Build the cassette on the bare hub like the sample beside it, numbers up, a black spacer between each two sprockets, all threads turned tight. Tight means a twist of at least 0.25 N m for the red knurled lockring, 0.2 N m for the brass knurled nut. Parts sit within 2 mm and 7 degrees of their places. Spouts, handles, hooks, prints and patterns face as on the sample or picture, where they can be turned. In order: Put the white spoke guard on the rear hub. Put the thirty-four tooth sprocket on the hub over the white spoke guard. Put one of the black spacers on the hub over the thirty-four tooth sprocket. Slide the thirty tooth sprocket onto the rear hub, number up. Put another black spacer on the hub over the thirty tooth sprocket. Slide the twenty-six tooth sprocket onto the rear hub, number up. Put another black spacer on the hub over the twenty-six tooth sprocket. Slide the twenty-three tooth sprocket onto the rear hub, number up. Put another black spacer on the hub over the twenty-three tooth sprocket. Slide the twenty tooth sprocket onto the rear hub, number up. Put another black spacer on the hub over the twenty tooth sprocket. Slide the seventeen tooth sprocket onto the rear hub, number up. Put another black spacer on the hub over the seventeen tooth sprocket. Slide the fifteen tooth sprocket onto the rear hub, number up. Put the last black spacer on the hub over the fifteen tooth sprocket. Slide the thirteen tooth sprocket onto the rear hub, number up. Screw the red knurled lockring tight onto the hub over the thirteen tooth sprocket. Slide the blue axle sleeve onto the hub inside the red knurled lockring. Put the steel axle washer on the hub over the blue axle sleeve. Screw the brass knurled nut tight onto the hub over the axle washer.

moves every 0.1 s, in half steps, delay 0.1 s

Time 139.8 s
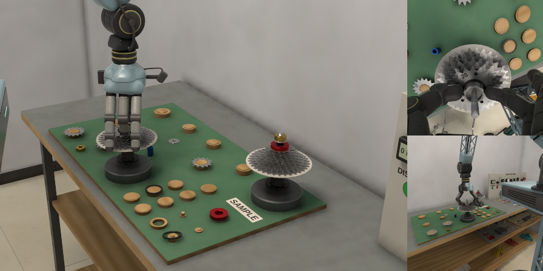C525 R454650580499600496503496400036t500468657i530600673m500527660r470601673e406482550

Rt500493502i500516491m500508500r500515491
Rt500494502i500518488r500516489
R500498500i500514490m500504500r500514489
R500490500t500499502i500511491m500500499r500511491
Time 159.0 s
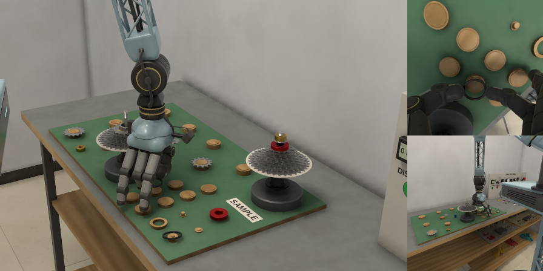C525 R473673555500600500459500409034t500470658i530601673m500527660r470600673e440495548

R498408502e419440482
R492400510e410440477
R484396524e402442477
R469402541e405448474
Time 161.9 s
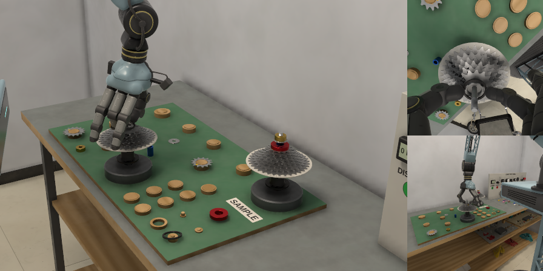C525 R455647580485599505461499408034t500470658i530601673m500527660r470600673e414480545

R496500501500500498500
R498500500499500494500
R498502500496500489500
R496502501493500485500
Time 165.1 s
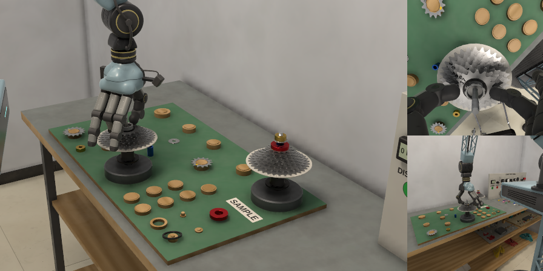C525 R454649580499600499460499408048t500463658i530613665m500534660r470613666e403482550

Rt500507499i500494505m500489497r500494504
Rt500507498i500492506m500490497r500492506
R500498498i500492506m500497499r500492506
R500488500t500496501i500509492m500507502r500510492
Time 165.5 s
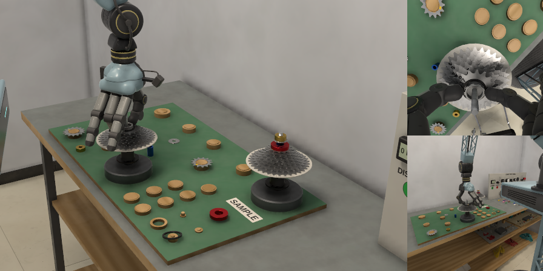C525 R454649580499600499461499408034t500469657i530613666m500526658r470614666e403482550

R500476502500496500500t500497502m500507503
R493454507500486500500t500494502i500510492m500510503
R485436517500472500500t500494505m500508506
R475432529500452500500t500495504m500505505
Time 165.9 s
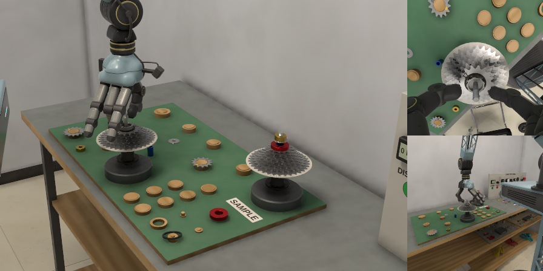C525 R453643581499600500467499406047t500465659i530624657m500535661r470624658e401479547

R467442539500432500500
R459462551500416500500
R454482556500406500500
R451494559500404500500
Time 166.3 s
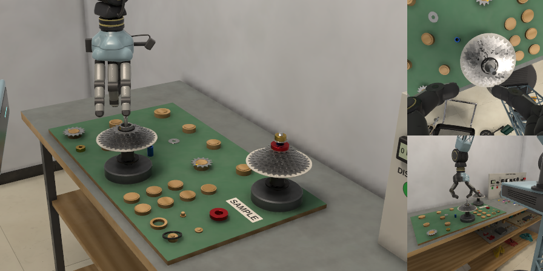C525 R446632590500600499518499402055t500461663i530625657m500539666r470625657e396473540

R451500559500404500500t500499500
R451502559500402500500
R451506559500402502500
R453514558500402502500
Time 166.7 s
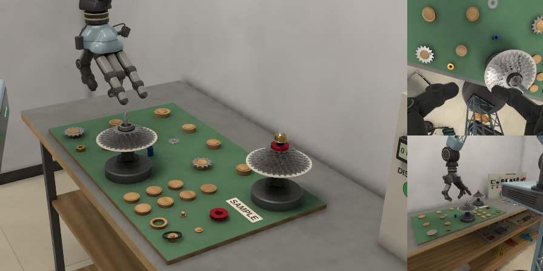C525 R435632603501600499579498438055t500460663i530625657m500539666r470625657e397473541

R452524557502402502500
R450536557502402502500
R450546557500404502500
R452554557500404502500
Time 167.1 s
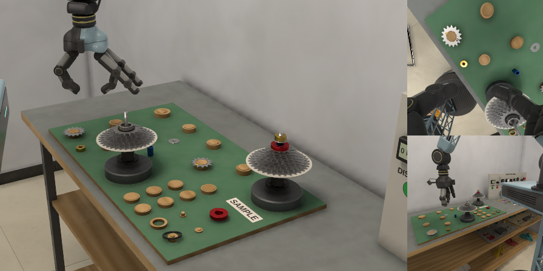C525 R425638615501600499600499506055t500460663i530625657m500539666r470625657e401478546

R453560558502402502500
R452560557502402502500
R452562555500404502500
R455560552500414502500
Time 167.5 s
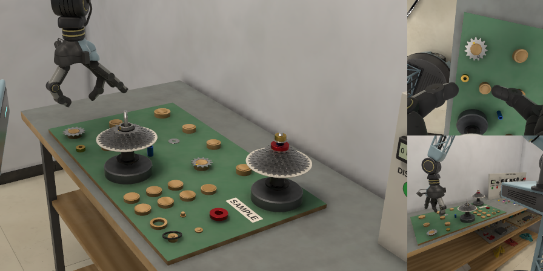C525 R415650627501600500571499570055t500460663i530625657m500539666r470625657e407488556

R462558544500424502500
R472548532502444502500
R482540520502462502500
R490526510502480502500
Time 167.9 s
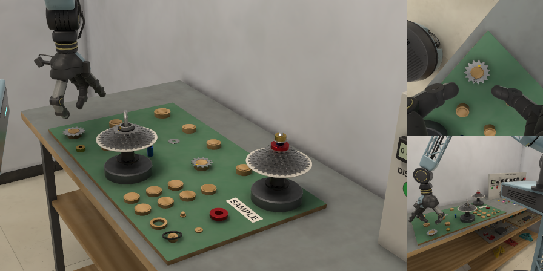C525 R408661636500600500529500596055t500460663i530625657m500538666r470625657e411500565

R496516503
hold
hold
hold
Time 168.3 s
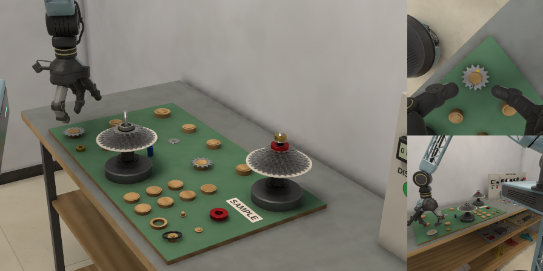C525 R407664637500600500523500597055t500460663i530625657m500538666r470625657e412503568

hold
R502512500
R502526500
R502538500500500498500
R502542500
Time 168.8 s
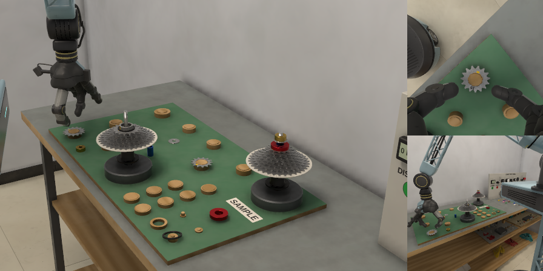C525 R407668637500600500523500597055t500460663i530625657m500538666r470625657e412505569

R500540498
R500532500
R500520498
R500512498
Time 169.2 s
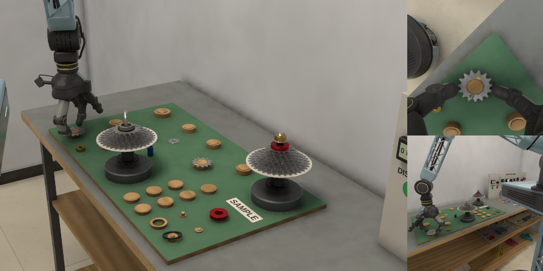C525 R407676637501600500523500597055t500460663i530625657m500538666r470625657e412510573

hold
hold
Rm500499500
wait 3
R498500500
R498502500
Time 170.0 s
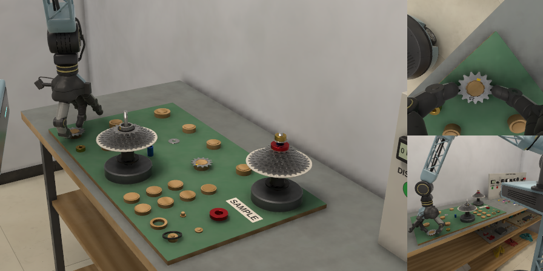C525 R407677637501600500523499597056t500460663i530625657m500539665r470625657e411511573

Rt500502498
Rt500504496
R500502498t500502500i500498502m500496499r500498502
Rt500502501i500493506m500493498r500493506
Ri500493506
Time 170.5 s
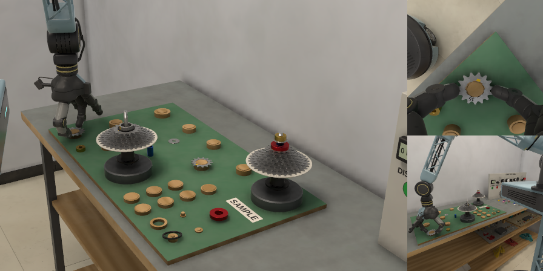C525 R407677637501600500523499597053t500462661i530625657m500538665r470625657e411511573

Rt500502501i500492506r500492506
Rt500502500i500492506r500492506
Ri500492506r500492506
Ri500492505r500492505
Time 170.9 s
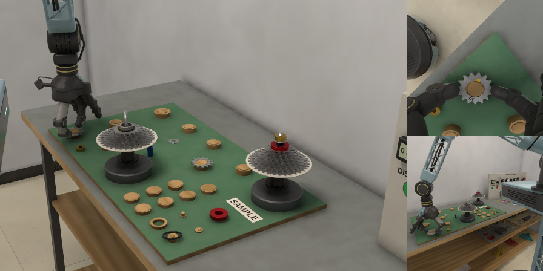C525 R407677637501600500523499597052t500462662i530615665m500537664r470615665e411511573

Ri500492505r500493504
Ri500493504r500495503
Ri500493504r500494503
hold
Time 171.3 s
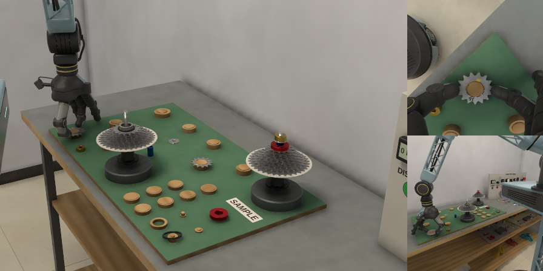C525 R407677637501600500523499597052t500462662i530605671m500537664r470606671e411511573

hold
R500498500i500498501r500498501
R502494500
R502486498t500503499m500496499
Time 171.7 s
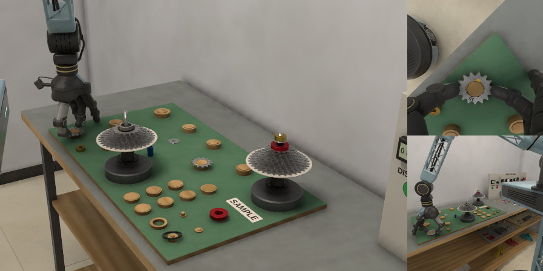C525 R407677637501600500523499597050t500462662i530601673m500535664r470601673e411511573

R505476493500496500500
R514456481500490500500
R529440463500482500500m500497498
R548422443500472502500
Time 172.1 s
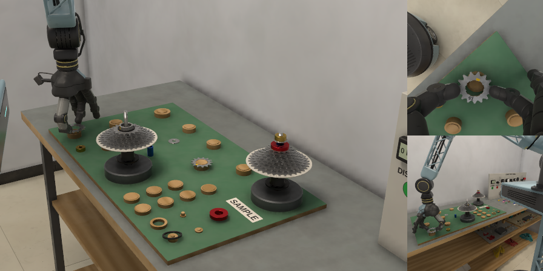C525 R409672635501600500520499598048t500463661i530600674m500534664r470601673e412507570

R559412429498462502500t500502499
R569408419498456500500
R571412414500456500500
R569420417500458500500
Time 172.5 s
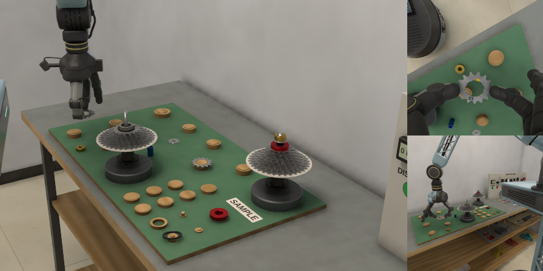C525 R420654621501600501494499600048t500463661i530600674m500534663r470601673e423491554

R567426419498458500500
R564434424496458501500
R564446422498460500500
R565458420498460500500
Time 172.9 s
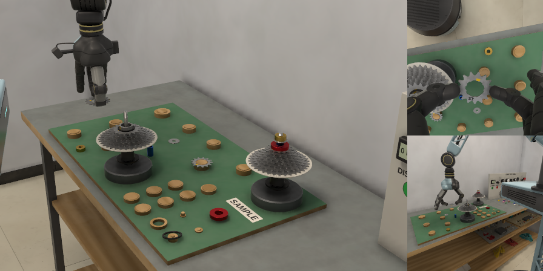C525 R434639605501600501464499593048t500463661i530600674m500534663r470601673e432478533

R567474419498458500500
R568486421498458500500
R558500433498464502500
R543510449500472502500
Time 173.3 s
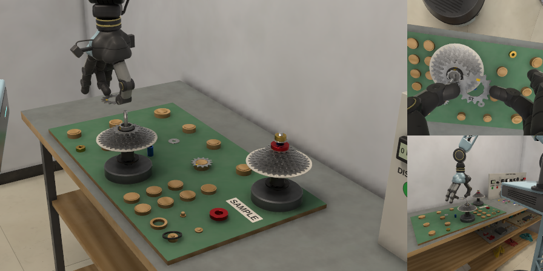C525 R449632586500600501435500576048t500463661i530600674m500534663r470601673e442473513

R526526468500484500500
R511538484
R503546495498498498500
R502544500
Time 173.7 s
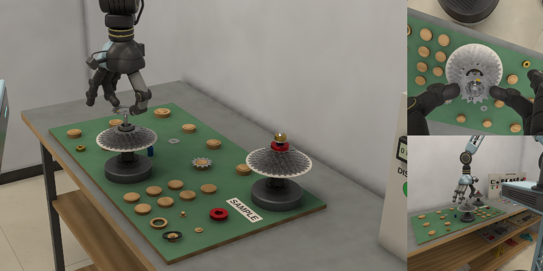C525 R454637580500600501428499569048t500463661i530600674m500534663r470601673e446475512

R500534500
R500522498
hold
R500502500
